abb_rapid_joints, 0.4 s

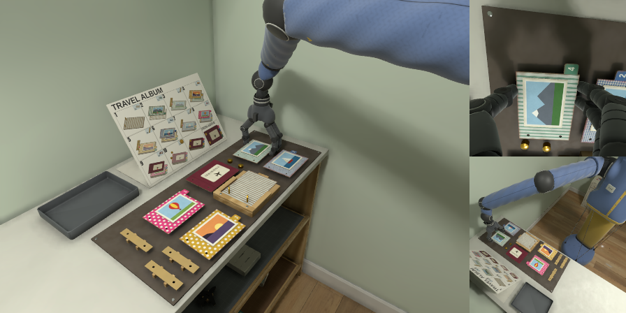R joints 94 2 130 55 57 26 12, 948 -535 21, -1 -1 -100, -97 -26 1, 105, tips 0 -66 177, 15 61 178, -15 62 178. Torso joints 747. Base. Camera 203 226 633, 65 -55 -53, -65 -76 0
MoveAbsJ [94.3,2.5,129.9,54.8,57.4,26.1,11.6], vmax, fine, tool0;
g_MoveTo 104.7;
Set_thumb [0.0,-65.7,176.6];
Set_index [15.2,61.4,178.1];
Set_middle [-15.2,61.6,178.1];
Set_torso [747.4];
Set_base [0.0,0.0,0.0];

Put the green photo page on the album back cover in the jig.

MoveAbsJ [97.5,4.0,136.7,57.3,50.8,31.0,5.9], vmax, fine, tool0;
g_MoveTo 89.7;
Set_thumb [0.0,-57.6,176.8];
Set_index [15.2,55.2,178.0];
Set_middle [-15.2,54.9,178.0];
Set_torso [745.5];
